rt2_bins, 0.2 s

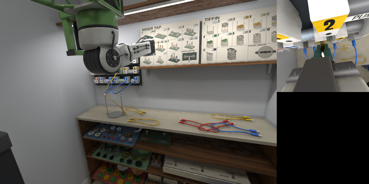R 898 258 381, 59 -1 -81, -2 -100 0, 14. Base. Camera -94 -295 476, 90 34 -26, 34 -94 -7

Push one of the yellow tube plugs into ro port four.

0 128 128 128 128 128 128 178 128 128 128
